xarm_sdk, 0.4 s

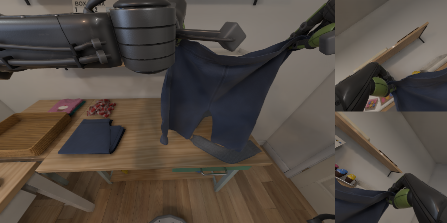R 389 -365 1400, 79 -23 -57, 54 -17 82, 0, tips 15 40 125, 22 51 126, 5 51 126, -12 47 122, -28 49 109. L 470 -84 1400, 79 -23 -58, -55 16 -82, 0, tips 15 -39 125, 21 -53 126, 4 -50 125, -13 -47 122, -27 -49 109. Base. Head -7 40. Camera 106 -13 1447, 76 -9 -65, -12 -99 0
right.set_servo_cartesian([389.2, -364.6, 1400.4, 124.5, -0.7, 73.5])
right.set_gripper_position(0)
right.move_thumb(14.7, 40.1, 124.6)
right.move_index(22.0, 51.1, 125.9)
right.move_middle(4.6, 50.8, 126.1)
right.move_ring(-12.4, 46.8, 122.0)
right.move_little(-27.6, 48.7, 109.4)
left.set_servo_cartesian([469.8, -83.9, 1400.2, -125.2, 0.2, -106.3])
left.set_gripper_position(0)
left.move_thumb(15.1, -39.1, 125.2)
left.move_index(20.9, -52.7, 126.3)
left.move_middle(3.9, -50.1, 125.2)
left.move_ring(-12.5, -47.1, 122.1)
left.move_little(-27.5, -49.0, 109.3)
base.move(0.0, 0.0, 0.0)
head.move(-7.0, 40.1)

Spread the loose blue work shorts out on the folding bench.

right.set_servo_cartesian([387.3, -367.9, 1399.7, 124.5, -0.7, 73.0])
right.move_thumb(19.4, 74.9, 106.6)
right.move_index(18.3, 30.3, 116.0)
right.move_middle(5.2, 39.5, 120.5)
right.move_ring(-12.4, 46.7, 122.0)
right.move_little(-27.5, 48.7, 109.4)
left.set_servo_cartesian([469.6, -83.8, 1400.5, -125.1, 0.2, -106.3])
left.move_thumb(19.8, -75.9, 106.2)
left.move_index(19.1, -29.7, 116.3)
left.move_middle(4.8, -41.3, 120.3)
left.move_ring(-12.5, -47.0, 122.1)
left.move_little(-27.5, -49.7, 109.3)
head.move(-6.8, 40.1)
